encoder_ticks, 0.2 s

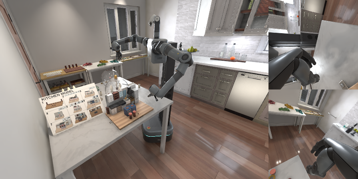R joints 85 78 -86 96 -104 104 -30, 528 -349 1183, 19 -3 -98, -40 -92 -5, 42, tips 17 18 123, 26 76 124, 6 76 125, -13 40 67. L joints -52 65 1 97 -60 77 -17, 176 346 943, 44 -55 -71, 78 62 0, 32, tips 17 -22 124, 26 -71 125, 6 -71 125, -13 -40 66. Torso joints 833. Base. Camera 372 1336 1524, -3 -89 -45, -100 6 -5
3015,2938,1074,3143,860,3236,1706,42,17,18,123,26,76,124,6,76,125,-13,40,67,1452,2789,2056,3157,1370,2926,1857,32,17,-22,124,26,-71,125,6,-71,125,-13,-40,66,833,0,0,2048

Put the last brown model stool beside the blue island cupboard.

3008,2933,1070,3099,893,3232,1770,42,17,17,123,26,76,124,6,76,124,-13,40,67,1461,2790,2026,3194,1337,2906,1868,33,16,-22,124,26,-70,125,6,-72,125,-13,-40,67,833,0,0,2048
